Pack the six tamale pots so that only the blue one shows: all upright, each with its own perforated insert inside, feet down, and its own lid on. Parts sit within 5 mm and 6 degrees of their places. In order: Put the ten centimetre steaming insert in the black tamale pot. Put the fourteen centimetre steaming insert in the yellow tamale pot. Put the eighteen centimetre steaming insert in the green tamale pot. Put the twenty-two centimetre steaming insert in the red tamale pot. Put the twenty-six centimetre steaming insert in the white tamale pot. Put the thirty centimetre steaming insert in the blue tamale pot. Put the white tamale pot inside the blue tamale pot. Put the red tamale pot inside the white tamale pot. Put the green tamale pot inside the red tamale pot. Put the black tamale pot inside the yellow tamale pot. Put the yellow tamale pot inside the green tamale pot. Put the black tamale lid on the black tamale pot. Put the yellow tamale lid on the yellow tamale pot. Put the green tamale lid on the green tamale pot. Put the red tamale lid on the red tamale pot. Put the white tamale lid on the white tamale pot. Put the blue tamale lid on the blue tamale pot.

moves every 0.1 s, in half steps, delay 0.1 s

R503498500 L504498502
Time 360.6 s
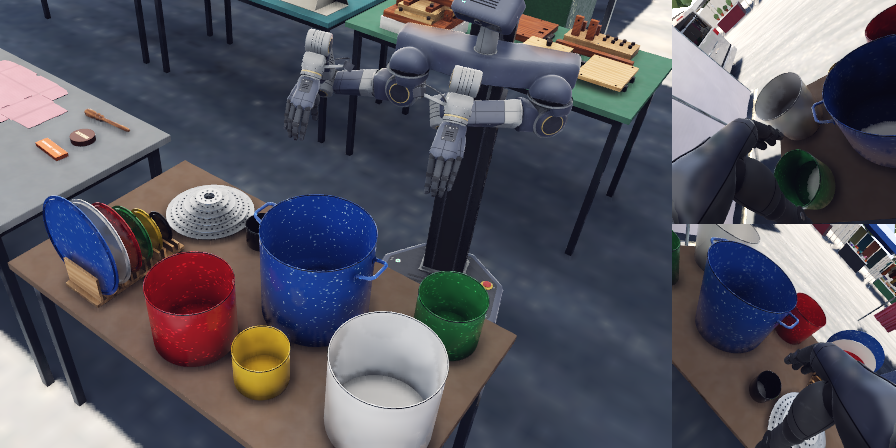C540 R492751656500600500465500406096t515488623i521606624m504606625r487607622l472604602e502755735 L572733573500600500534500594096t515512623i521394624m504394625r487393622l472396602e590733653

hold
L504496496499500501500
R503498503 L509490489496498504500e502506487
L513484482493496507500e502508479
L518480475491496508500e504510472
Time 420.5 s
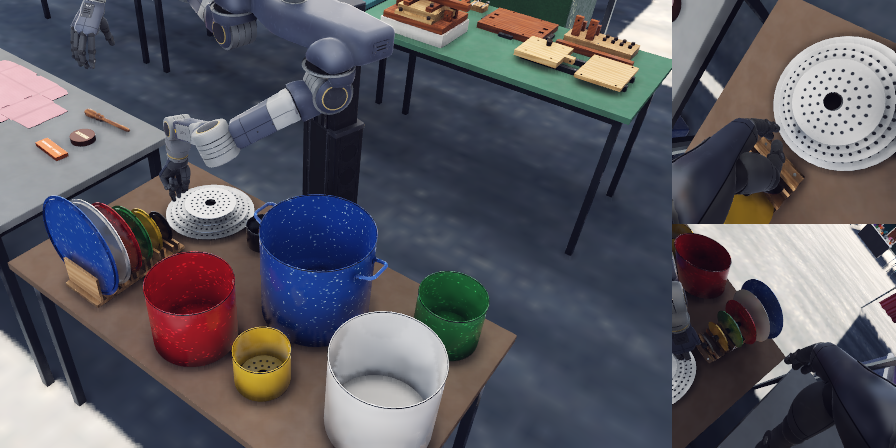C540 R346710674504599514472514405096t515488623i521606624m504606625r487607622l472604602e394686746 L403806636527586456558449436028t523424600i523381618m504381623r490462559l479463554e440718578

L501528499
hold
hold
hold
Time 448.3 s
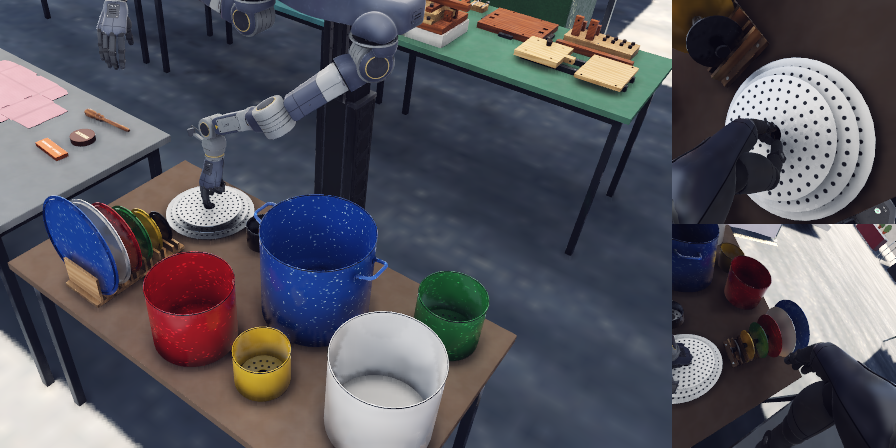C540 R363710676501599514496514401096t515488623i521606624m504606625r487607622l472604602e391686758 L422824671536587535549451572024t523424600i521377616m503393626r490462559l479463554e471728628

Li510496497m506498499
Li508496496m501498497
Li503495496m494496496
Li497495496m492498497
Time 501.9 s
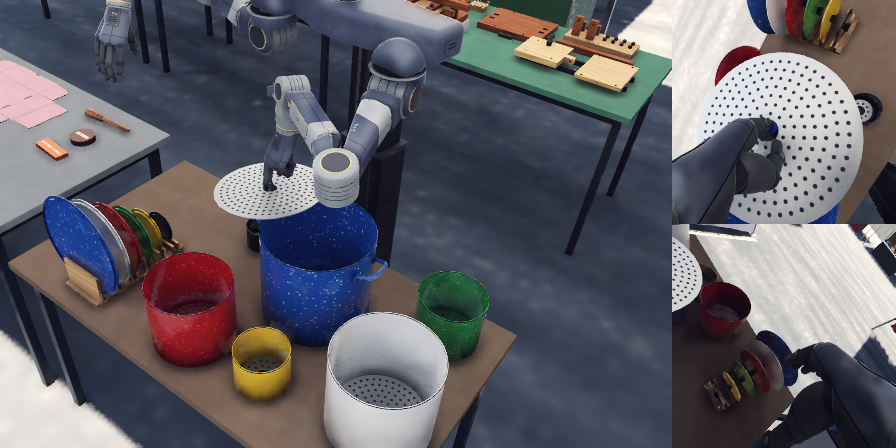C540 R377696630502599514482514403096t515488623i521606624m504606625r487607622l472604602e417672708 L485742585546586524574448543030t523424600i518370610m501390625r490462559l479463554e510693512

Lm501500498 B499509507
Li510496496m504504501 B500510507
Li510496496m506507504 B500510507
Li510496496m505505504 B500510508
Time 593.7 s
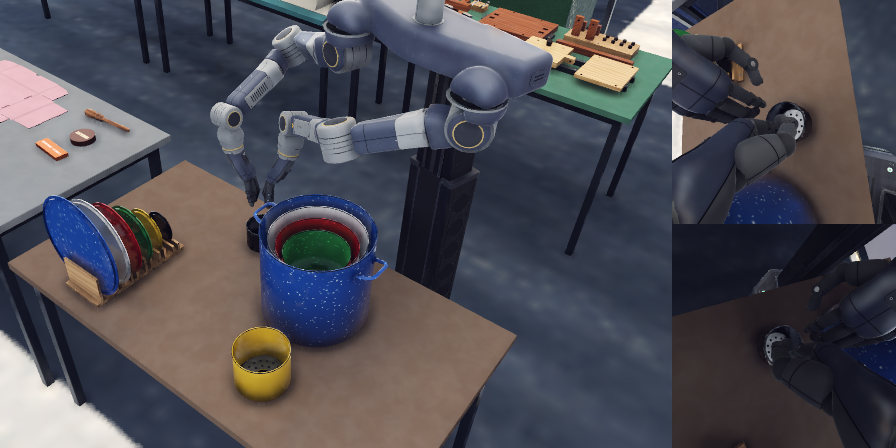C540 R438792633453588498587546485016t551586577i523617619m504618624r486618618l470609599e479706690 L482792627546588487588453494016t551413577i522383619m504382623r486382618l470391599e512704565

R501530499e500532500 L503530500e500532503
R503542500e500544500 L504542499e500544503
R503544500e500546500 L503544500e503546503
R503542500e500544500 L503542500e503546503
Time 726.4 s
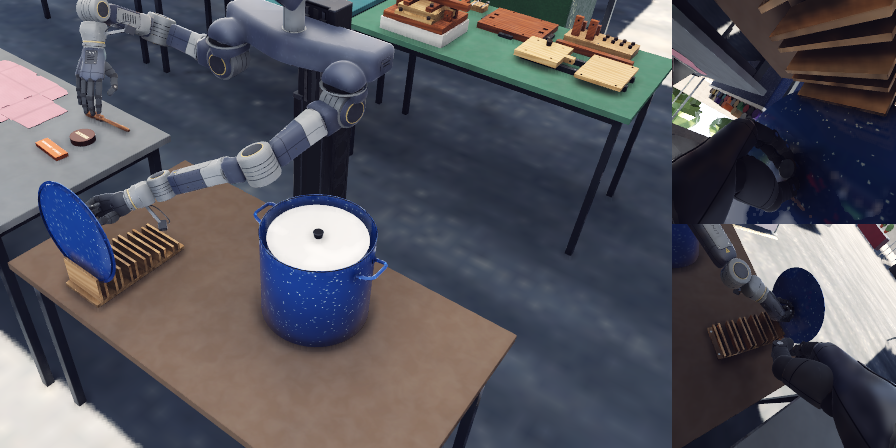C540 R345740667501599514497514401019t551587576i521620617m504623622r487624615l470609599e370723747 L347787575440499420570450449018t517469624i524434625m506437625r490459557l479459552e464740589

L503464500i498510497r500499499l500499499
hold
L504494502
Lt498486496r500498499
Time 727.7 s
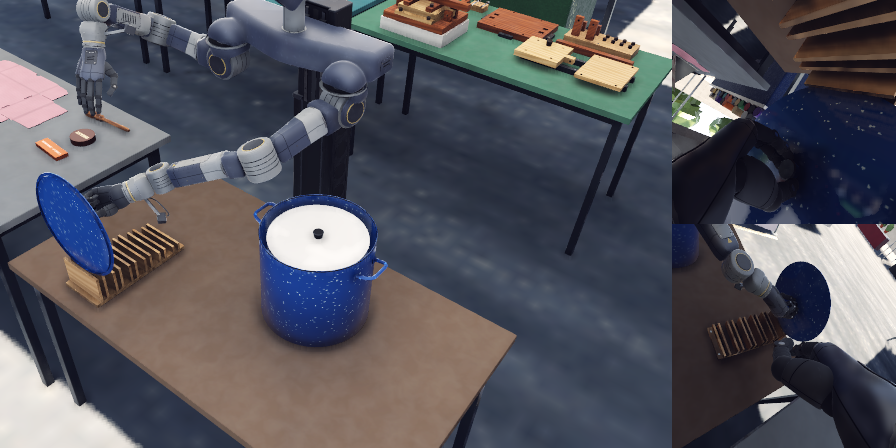C540 R345740667501599514497514401019t551587576i521620617m504623622r487624615l470609599e370723747 L347781575441499420570450449018t515469624i524435625m506437625r490457556l478458551e464735587

L521434496509496497500e512432483
L543430496519494494500
L568432491530492488500
L588438489540490484500
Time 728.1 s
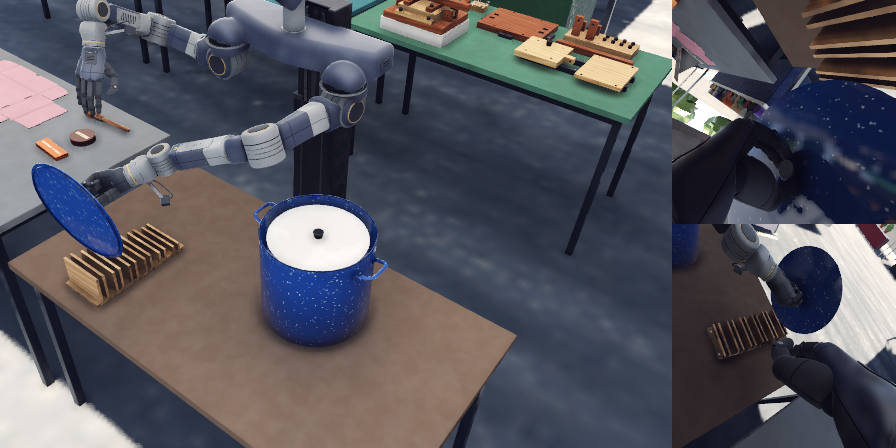C540 R345740667501599514497514401019t551587576i521620617m504623622r487624615l470609599e370723747 L353767574443509418570453446018t515469624i524435625m506437625r490457556l478458551e468722583

L601448485546486482500
L604454485546486482500
L604460485544488483500e586446477
L604464485544488483500e593494465
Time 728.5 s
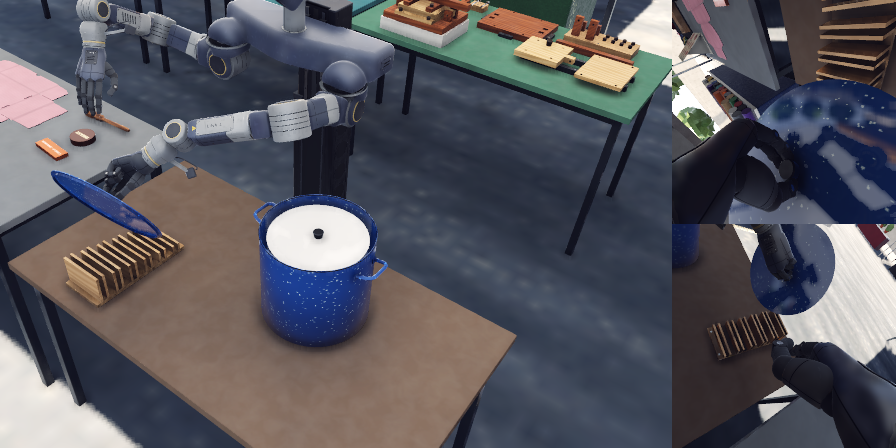C540 R345740667501599514497514401019t551587576i521620617m504623622r487624615l470609599e370723747 L375758571454543422569463438018t515469624i524435625m506437625r490457556l478458551e484700577

L605468484543488482500e595510466
L605470484542488483500e590508476
L605472484539490486500e587522479
L607474485539490486500e586536480
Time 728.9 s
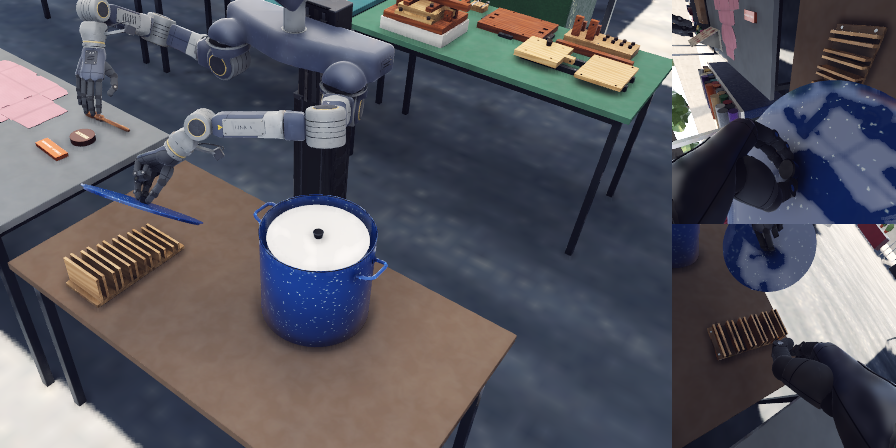C540 R345740667501599514497514401019t551587576i521620617m504623622r487624615l470609599e370723747 L398753568467570437571474434018t514469624i524435625m506437625r490457556l478458551e505699571

L608478484536490486500e581546484
L608480481534490487500e575550490
L607484480534490487500e572538498
L608486481532490487500e572522507
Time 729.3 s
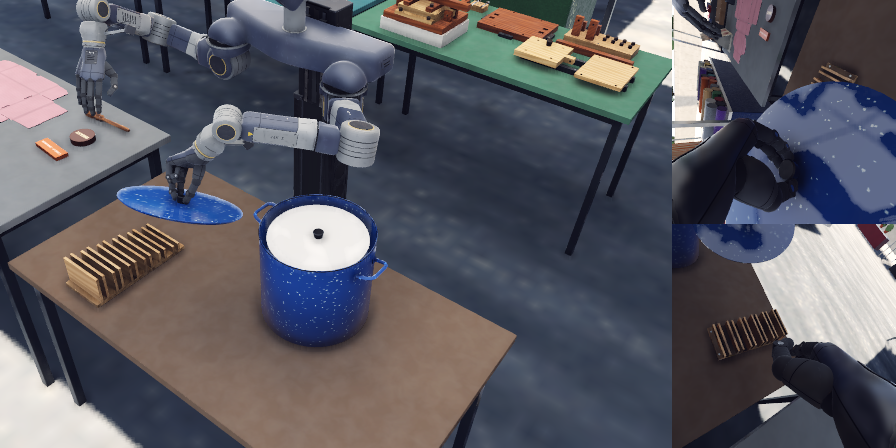C540 R345740667501599514497514401019t551587576i521620617m504623622r487624615l470609599e370723747 L421750565479587456573484434018t514469624i524435625m506437625r490457556l478458551e523707568

L608488481530490488500e572516512
L607490482529492490500e567512516
L608492481526492490500e564514519
L610494482524492491500e564520522
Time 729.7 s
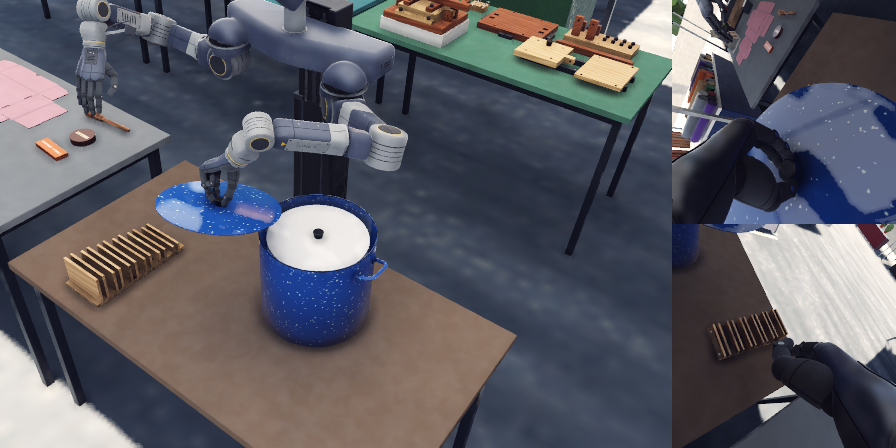C540 R345740667501599514497514401019t551587576i521620617m504623622r487624615l470609599e370723747 L444748562489596474576491435018t514469624i524435625m506437625r490457556l478458551e539711570

L610496482522494491500e561520525
L610500482520494492500t502486496m500508497e560516529
L610502482519494494500e557512532
L608506484516496493500e551514531
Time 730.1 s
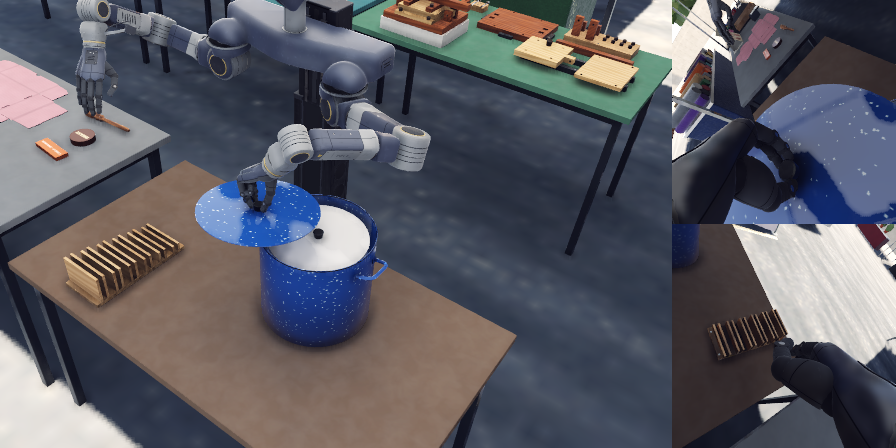C540 R345740667500599514497514401019t551587576i521620617m504623622r487624615l470609599e370723747 L468748558496599489578497438018t514469624i524435625m506437625r490457556l478458551e554715576

L607512485513496493500e548510534
L607518485510496496500e551506540
L601526488507498496500e544508538
L589536490e536518532
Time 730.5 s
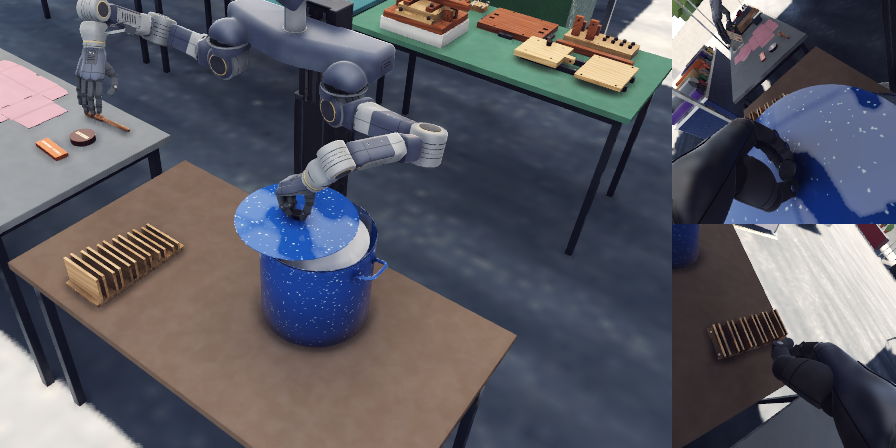C540 R345740666500599514497514401019t551587576i521620617m504623622r487624615l470609599e370723747 L492752555499600498580499440018t515470624i524435625m506437625r490457556l478458551e566717585

L561540492503500497500e525522523
L533538497e511522509
L513524499e503512503
L503506503500500500500
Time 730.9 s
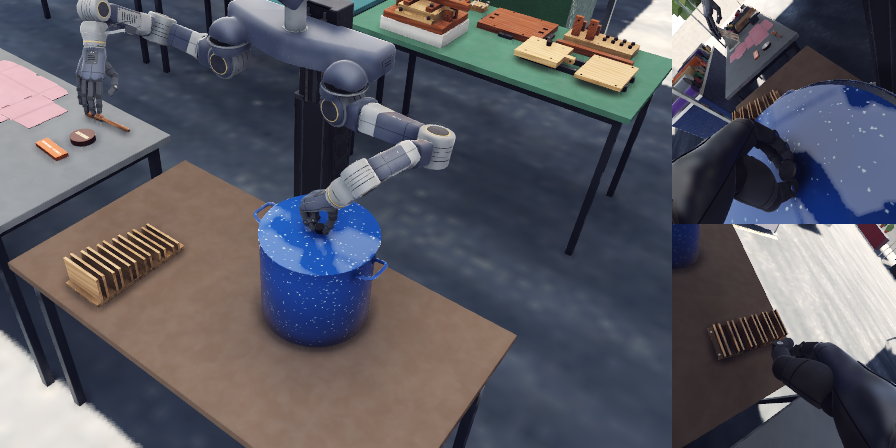C540 R345740666500599514497514401019t551587576i521620617m504623622r487624615l470609599e370723747 L503761554500600500580500440018t515470624i524435625m506437625r490457556l478458551e572722590

hold
hold
L501496501
hold
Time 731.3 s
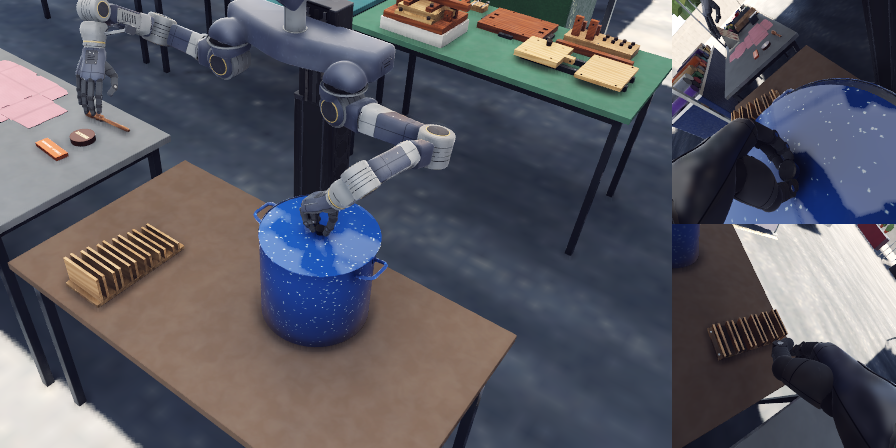C540 R345740667500599514497514401019t551587576i521620617m504623622r487624615l470609599e370723747 L503761554500600500580499440018t515470624i524435625m506437625r490457556l478458551e572722591

L500498511
L498500527
L497502538497500500500
L496502539
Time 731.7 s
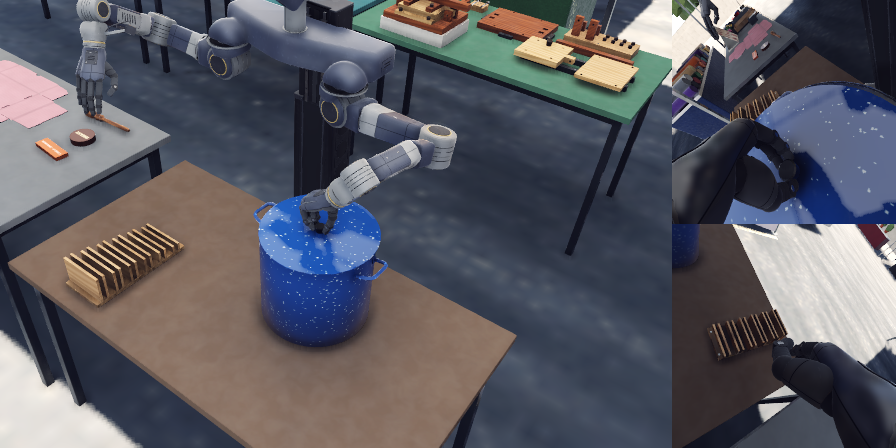C540 R345740666500599514497514401019t551587576i521620617m504623622r487624615l470609599e370723747 L503762557500600499580499440018t515470624i524435625m506437625r490457556l478458551e573723592

L498504530
L499506517
L500510506
L500512503e500504500
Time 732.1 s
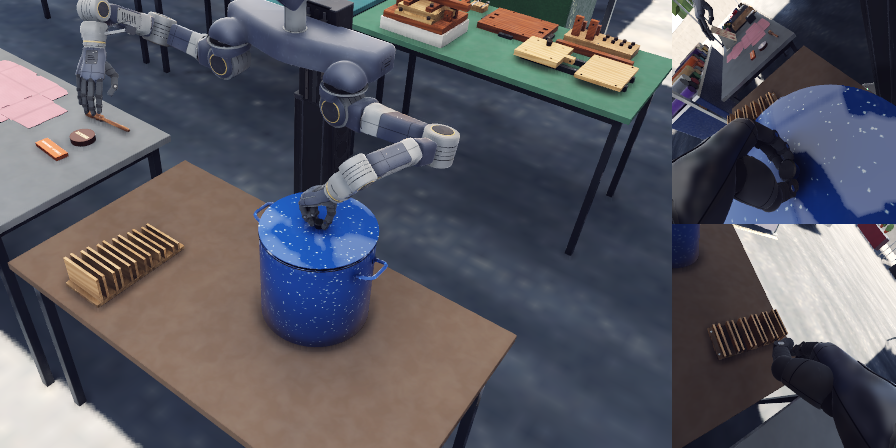C540 R345740667500599514497514401019t551587576i521620617m504623622r487624615l470609599e370723747 L502764562501600498580498440018t515470624i524435625m506437625r490457556l478458551e576724595

L501508501e500498500
hold
hold
hold
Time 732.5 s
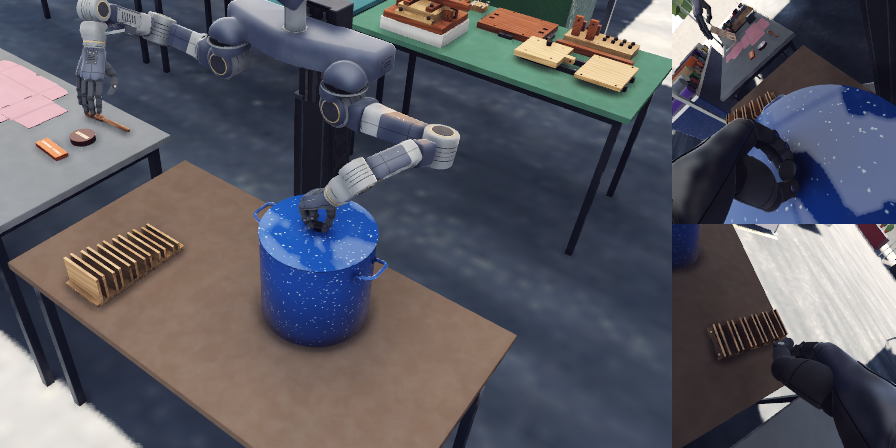C540 R345740666500599514497514401019t551587576i521620617m504623622r487624615l470609599e370723747 L502766562500600498580499440018t515470624i524435625m506437625r490457556l478458551e576725595

hold
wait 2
L498498504
hold
hold
